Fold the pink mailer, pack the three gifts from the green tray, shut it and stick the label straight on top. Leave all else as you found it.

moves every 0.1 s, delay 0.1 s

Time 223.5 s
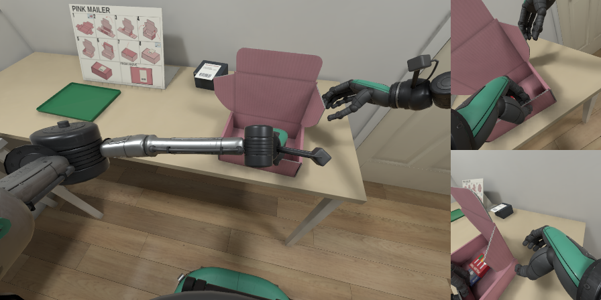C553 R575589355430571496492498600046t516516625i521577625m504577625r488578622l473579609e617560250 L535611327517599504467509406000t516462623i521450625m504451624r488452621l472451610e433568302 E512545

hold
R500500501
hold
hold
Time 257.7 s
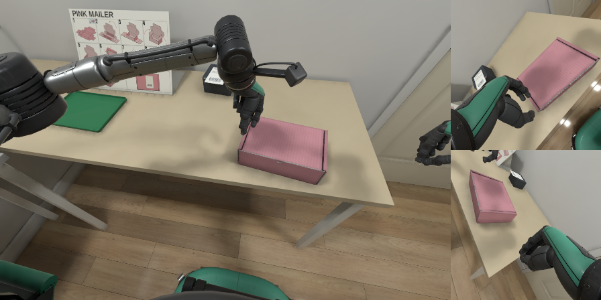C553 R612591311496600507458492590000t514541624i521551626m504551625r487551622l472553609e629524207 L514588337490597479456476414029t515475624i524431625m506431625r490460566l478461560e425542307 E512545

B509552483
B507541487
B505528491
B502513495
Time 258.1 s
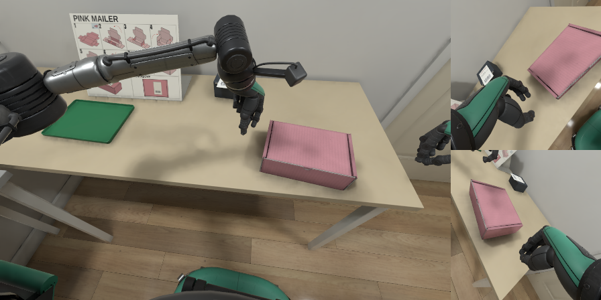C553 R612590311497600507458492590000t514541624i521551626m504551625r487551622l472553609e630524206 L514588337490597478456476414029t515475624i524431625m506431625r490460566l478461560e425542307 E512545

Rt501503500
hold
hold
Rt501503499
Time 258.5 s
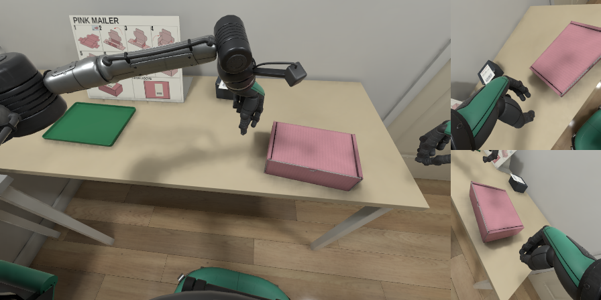C553 R612591311496600507458492590000t514542624i521551626m504551625r487551622l472553609e628524207 L514588337490597478456476414029t515475624i524431625m506431625r490460566l478461560e424542308 E512545

R497499501t501502499
hold
hold
hold
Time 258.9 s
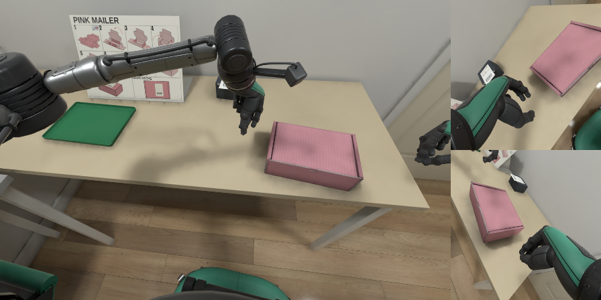C553 R612591311496600507458492590000t514541624i521551626m504551625r487551622l472553609e629524206 L514588337490597478456476414029t515475624i524431625m506431625r490460566l478461560e424542307 E512545

hold
hold
L495500508507499497500
L492501516515497494500
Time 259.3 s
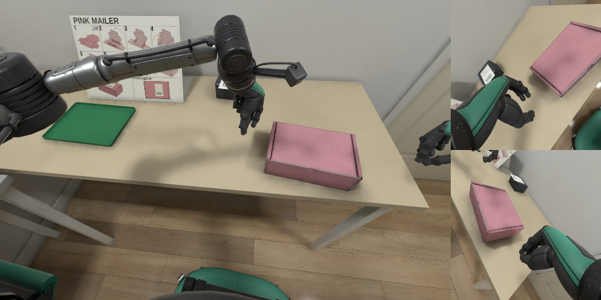C553 R612591311496600507458492590000t514541624i521551626m504551625r487551622l472553609e629524207 L514588337490597479456476414029t515475624i524431625m506431625r490460566l478461560e424542307 E512545

L490502520519497493500
L490502520519497493500
L489503520519497493500
L490503520519497493500
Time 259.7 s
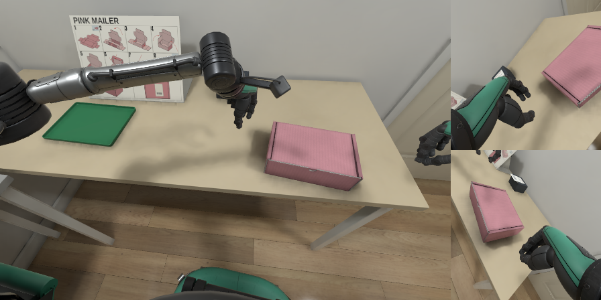C553 R612591311496600507458492590000t514541624i521551626m504551625r487551622l472553609e629524207 L511589345498600501458500409029t515475624i524431625m506431625r490460566l478461560e417544304 E512545

L490504520519497493500
L490503521519496493500
L490504521519496493500e487510490
L490504521519496493500e490510491
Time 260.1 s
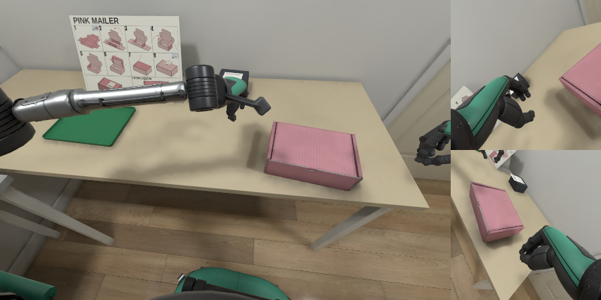C553 R612591311496600507458492590000t514541624i521551626m504551625r487551622l472553609e629524207 L507590355507596528464528411030t515475624i524431625m506431625r490460566l478461560e410548300 E512545

Rt501503499 L490504521519497493500
L490504521519497493500
L490504521519497493500
Rt501502499 L490504521520496493500
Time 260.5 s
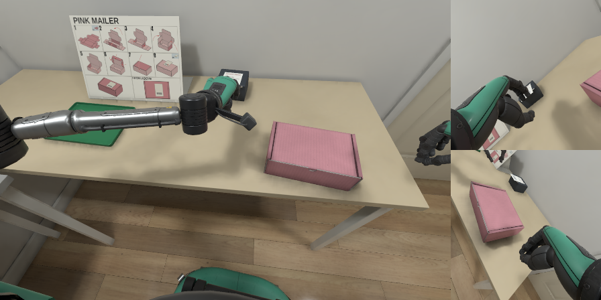C553 R612591311496600507458492590000t515542624i521551626m504551625r487551622l472553609e629524207 L503591364514584552471554421030t515475624i524431625m506431625r490460566l478461560e407553296 E512545

L490504522520496493500
L491505522519497493500e505516497
L491504522519497493500e508515498
L491506522519497493500e511516499
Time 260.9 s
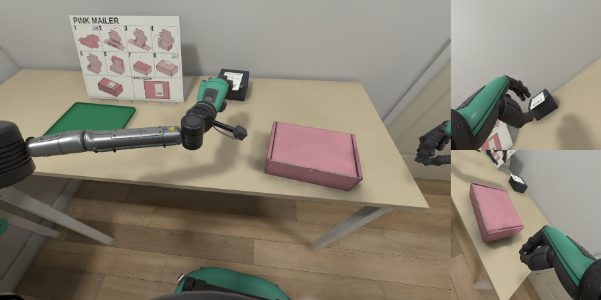C553 R612591311496600507458492590000t515541624i521551626m504551625r487551622l472553609e629524207 L499593374518566573481575437030t515475624i524431625m506431625r490460566l478461560e407560293 E512545

L493510523517497494500e516517501
Rt501503500 L496517525514497495500e522517504
L502527530509498497500e529517507
L505534531
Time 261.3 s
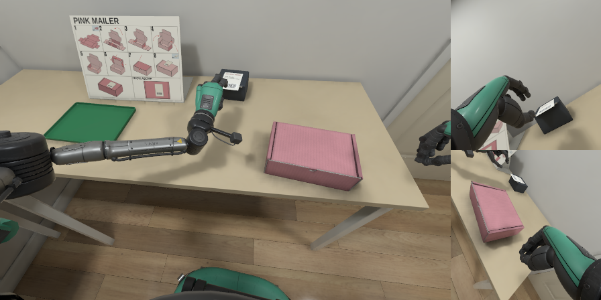C553 R612591311496600507458492590000t515541624i521551626m504551625r487551622l472553609e629524207 L496596384520546587490589456030t515475624i524431625m506431625r490460566l478461560e413567294 E512545

Rt501503499 L505526521
hold
Rt501502499
hold
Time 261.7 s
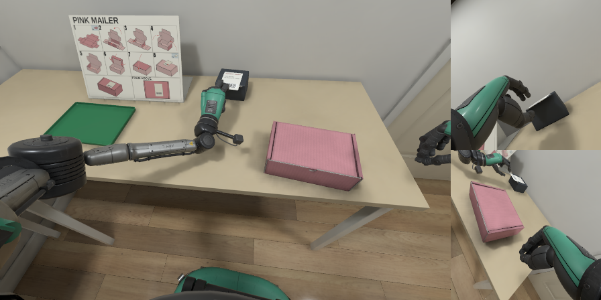C553 R612591311496600507458492590000t514542624i521551626m504551625r487551622l472553609e628524206 L497606392520542588491591459030t515475624i524431625m506431625r490460566l478461560e423571296 E512545

hold
hold
L506505515
L510509528
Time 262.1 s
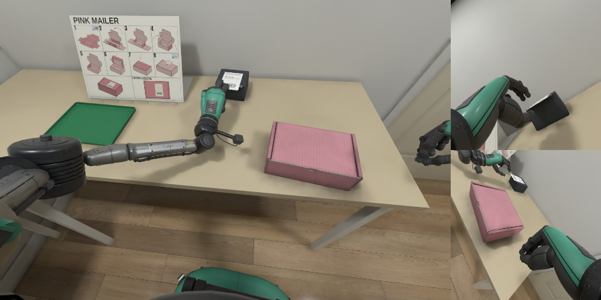C553 R612591311496600507458492590000t514541624i521551626m504551625r487551622l472553609e629524207 L497606392519542588491591459030t515475624i524431625m506431625r490460566l478461560e423571296 E512545

L511508530
L507504523
L505501519
L503500516
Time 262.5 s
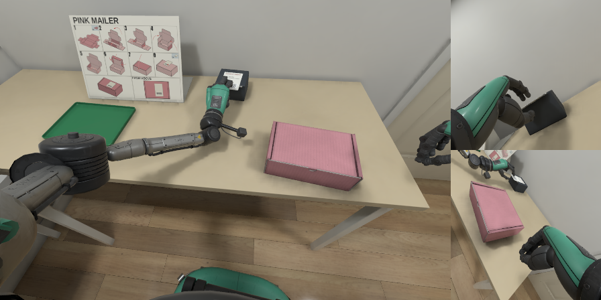C553 R612591311496600507458492590000t514541624i521551626m504551625r487551622l472553609e628524206 L501609403519542588491591459030t515475624i524431625m506431625r490460566l478461560e434573299 E512545

L502500510
L501500504
hold
Lt500498500i500502500m500502500
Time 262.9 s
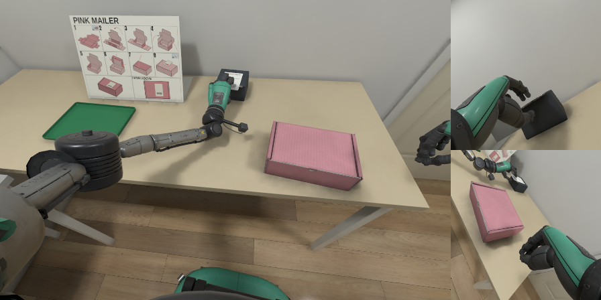C553 R612591311496600507458492590000t514541624i521551626m504551625r487551622l472553609e629524207 L502609407519542588491591459030t515475624i524431625m506431625r490460566l478461560e439573300 E512545

Rt501503499 Lt500496500i500504500m500504500
hold
Lt500496500i500504500m500504500
Lt500497500i500504500m500504500
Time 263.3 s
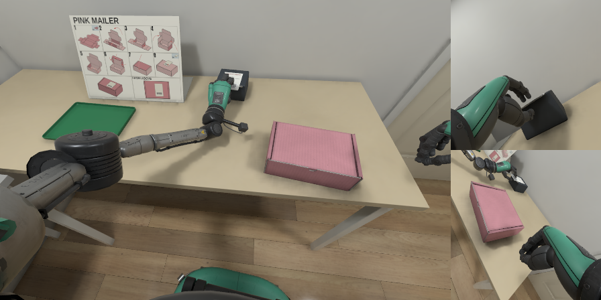C553 R612591311496600507458492590000t515542624i521551626m504551625r487551622l472553609e629524207 L502609408519542588491591459022t515472624i524434625m506434625r490460566l478461560e439572300 E512545

Lt500497500i500504500m500504500
Lt500497500i500504500m500504500
Lt500497500i500504500m500504500
Rt501502499 Lt500497500i500504500m500504500
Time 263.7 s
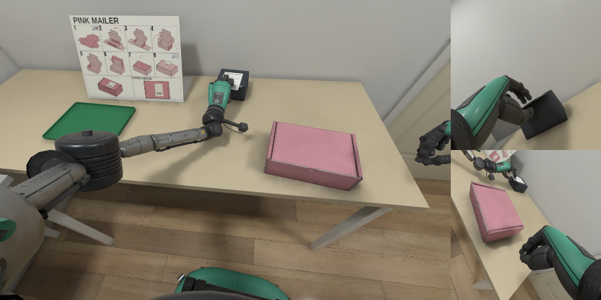C553 R612591311496600507458492590000t515542624i521551626m504551625r487551622l472553609e629524207 L502609408519542588491591458014t515468624i524439625m506439625r490460566l478461560e439572300 E512545

Lt500497500i500504500m500504500
Lt500496500i500504500m500504500
Li500505500m500499500
Lt499496500i500499500m500499500
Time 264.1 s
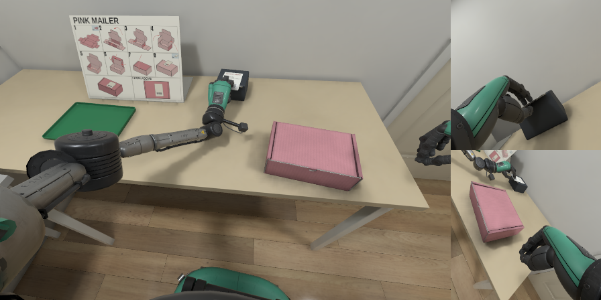C553 R612591311496600507458492590000t515541623i521551626m504551625r487551622l472553609e629524207 L502609408519542588491591459006t516464624i524443626m506443625r490460566l478461560e439572300 E512545

L500501500499501500500t499496500i500499500
Lt500496500
L500500500500500500500t500496500
Rt501503500 Lt500499499i499503499m500501499
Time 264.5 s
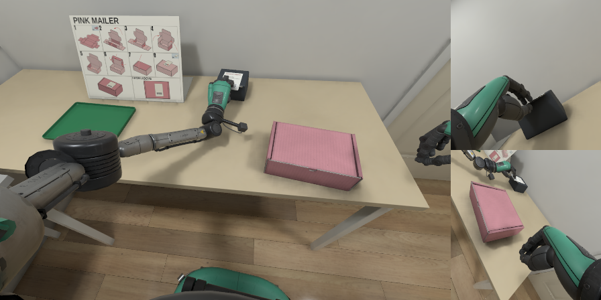C553 R612591311496600507458492590000t515541623i521551626m504551625r487551622l472553609e629524207 L502609408520543588491590458002t515459624i524442626m506442625r490460566l478461560e438572300 E512545

Lt501495498i499505499m500503499r500500498l501500498
Lt501493497i499506498m500504498r500500497l501500497
Rt501503499 Lt501492497i499506498m500504498r500500497
Lt501491497i499506498m500505498r500500497l500500497
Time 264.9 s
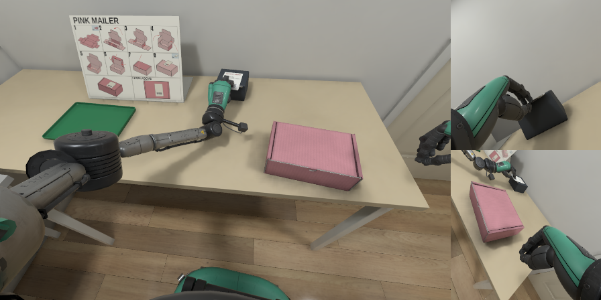C553 R612591311496600507458492590000t514541624i521551626m504551625r487551622l472553609e629524207 L502609408520543588491590458000t515458624i524443626m506443625r490460565l479461558e439572300 E512545

L500499499t501490496i499507497r500500497
L500494498t501490496m499506498r500500497l500500498
L499488495t501490496i498508497r500500497l501499498
L498482491l501499498e481491501
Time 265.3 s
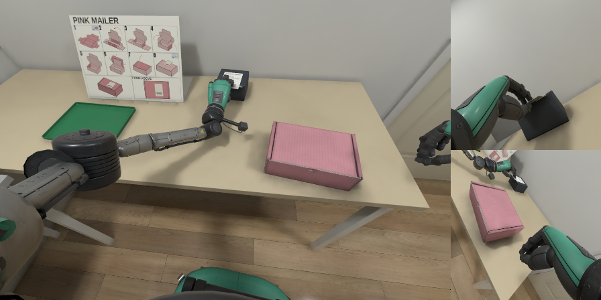C553 R612591311496600507458492590000t514542624i521551626m504551625r487551622l472553609e628524206 L502607407519543588491590458000t515457623i524444625m506444625r490460561l479461555e438572300 E512545

Rt501502499 L497477487i498506498r500499497l500499498
L497474487l500500498
L497473486l500499498
L496468482r499499499
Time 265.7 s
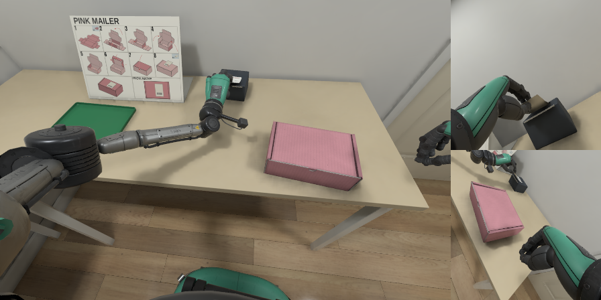C553 R612591311496600507458492590000t514541624i521551626m504551625r487551622l472553609e629524207 L501599403520543588491590458000t515456623i523445625m506444625r490459558l479460552e430569300 E512545

L494462477
L493457473e469483495
L494459474m500505497r500499499l500499499e473482495
L496474484
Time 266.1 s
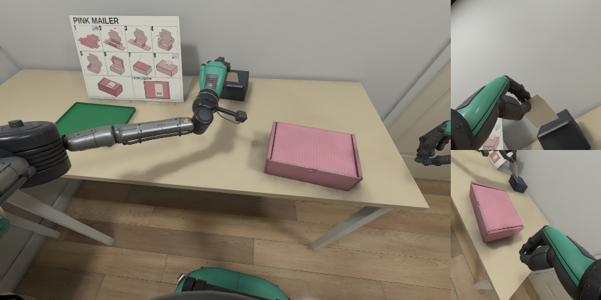C553 R612591311496600507458492590000t514541624i521551626m504551625r487551622l472553609e629524207 L499585394520543588491590458000t515456623i523445625m506444625r490459557l479459551e418564298 E512545

L499490494
Rt501503499
hold
R499499501500499500500 L502500498
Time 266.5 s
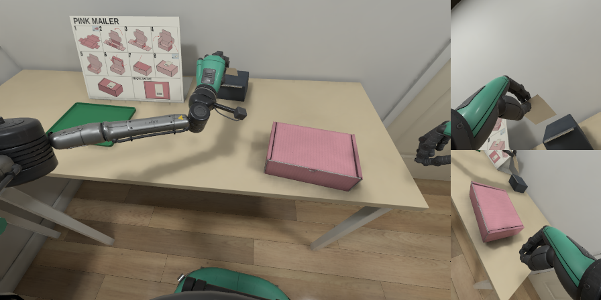C553 R612591311496600507458492590000t515541624i521551626m504551625r487551622l472553609e629524207 L498579390520543588491590458000t515456623i523445625m506445624r490458556l478458551e414561297 E512545

R495499506500496500500 L514500485
R491499512499493499500 L528500472500501500500
R489500514499491499500 L537501464
R490499515499491499500 L538500463500501500500e518510505
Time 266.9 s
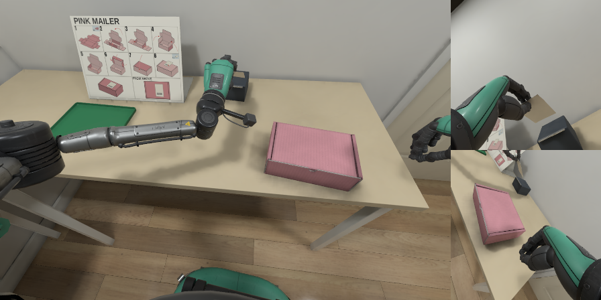C553 R609591315496600506451493587000t515541624i521551626m504551625r487551622l472553609e630531209 L506579383520543588491590458000t515456623i523445625m506445624r490458556l478458551e416563297 E512545

R490499515499491499500 L538501463e521510505
R489499515498491499500 L537500463500501500500e523511504
R489498515498491499500 L537501463500501500500e526512503
R488499515499491499500 L537500463e528512502
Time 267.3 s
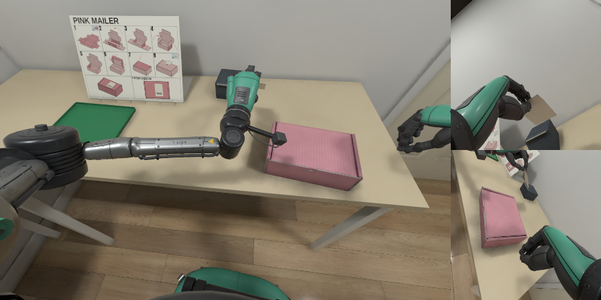C553 R605590320497600504440495580000t515541624i521551626m504551625r487551622l472553609e628550217 L521579367521543588490590458000t515456623i523445625m506445624r490458556l478458551e424568299 E512545

R489499515499491499500 L537500463500501500500e530513501
R488499515499491499500 L537500463e532513499
R488499515499491499500 L537501463500501500500t500492497r500499500e534513498
R488498515499491499500 L537500463e535511497
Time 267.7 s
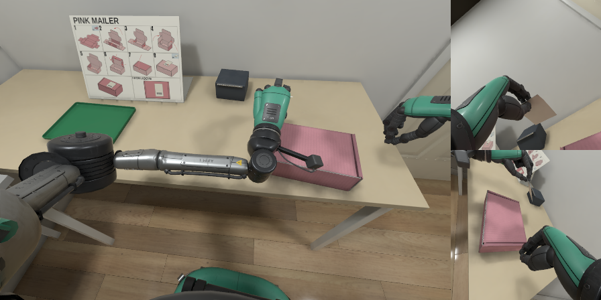C553 R600590327498600502430497571000t515541624i521551626m504551625r487551622l472553609e624558228 L537579352522543588490590459000t515456623i523445625m506445624r490458556l478458551e436573299 E512545

R489498514499491499500 L537501463500501500500e536511495
R489498514499491499500 L537500463e537510492
R489498515499491499500 L537501463500501500500e538509490
R489499514499491499500 L535501465e536507489
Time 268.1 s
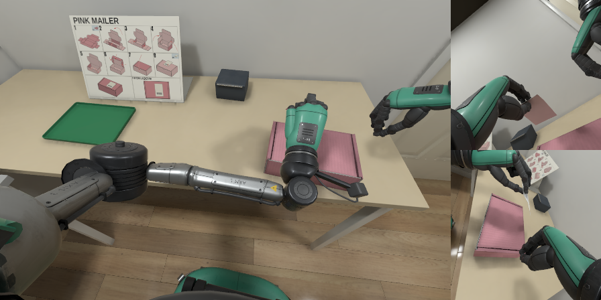C553 R596589332499600500421499562000t515541624i521551626m504551625r487551622l472553609e621562238 L552580337523543587489591459000t515456623i523445625m506445624r490457556l478458551e451578297 E512545

R492499509 L522500477500501500500
R497499503500498500500
L500500499
hold
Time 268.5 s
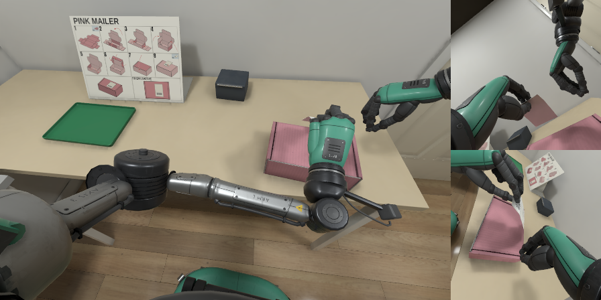C553 R594589336500600499417500556000t515541624i521551626m504551625r487551622l472553609e618562245 L560580330524542587489591459000t515456623i523445625m506445624r490457556l478458551e461580294 E512545

R499500500 L500502501
R496502502500498500500 L500511502
R492505503500497500500 L500522504
R489506504500496500500 L500527503
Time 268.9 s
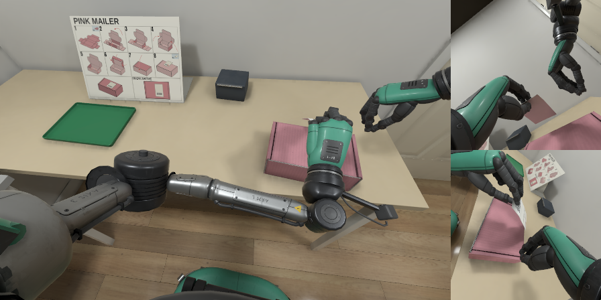C553 R593589336500600499416500555000t515541624i521551626m504551625r487551622l472553609e617562245 L560583330524542587489591459000t515456623i523445625m506445624r490457556l478458551e461580294 E512545

R488505504500496500500 L500526501500499500500
R488505504501496500500 L499522496
R489505504501496500500 L498518491e501505496
R488505504500496500500 L497516490
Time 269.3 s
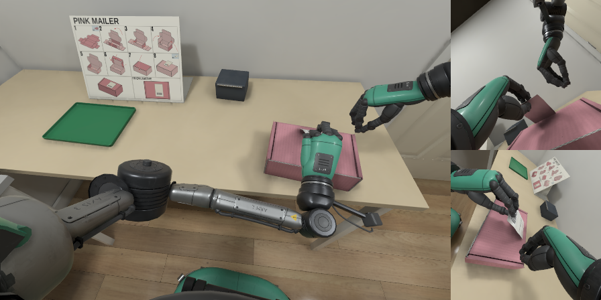C553 R588592338500600500414500550000t515541624i521551626m504551625r487551622l472553609e615564248 L560593330523542588489591459000t515456623i523445625m506445624r490457556l478458551e461583291 E512545

R489505505500496499500 L497517491
R488505505500496500500 L498518492
R489505504500496500500 L498517493
R493503502 L499511496
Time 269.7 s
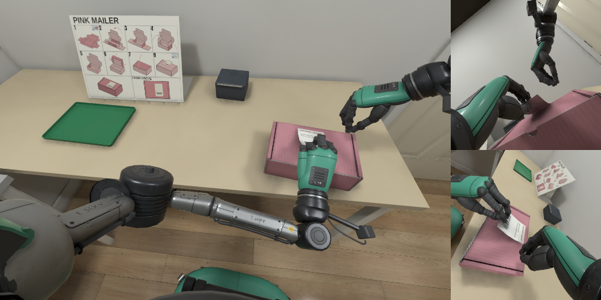C553 R583594340500600500411500545000t515541624i521551626m504551625r487551622l472553609e613565251 L559600326523542588489591459000t515456623i523445625m506445624r490457556l478458551e462585288 E512545

hold
hold
hold
hold
R483504504
